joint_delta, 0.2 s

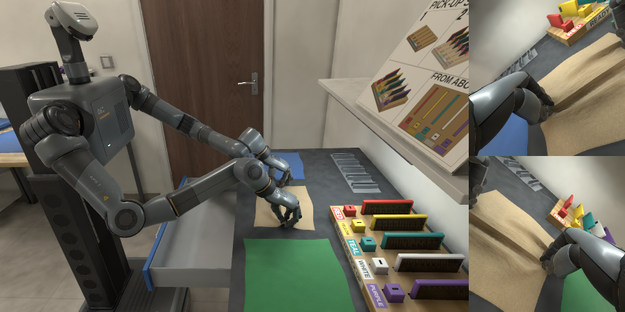R joints 31 20 -26 84 12 -70 34, 681 -158 818, 1 1 -100, 100 0 1, 0, tips 15 43 121, 24 52 125, 6 60 122, -13 52 121. L joints 46 21 -50 76 18 -67 56, 687 38 816, 2 -1 -100, -100 1 -2, 1, tips 15 -38 122, 24 -50 125, 6 -62 122, -13 -51 121. Torso joints 619. Base. Camera 577 -812 1379, -6 89 -45, 100 4 -5

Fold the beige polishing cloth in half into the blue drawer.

R500501501503501492499500t506526487i498476489m500496499r500500500 L501501502503504492497499t505472487i498521490m500501499r500500500 B500500500
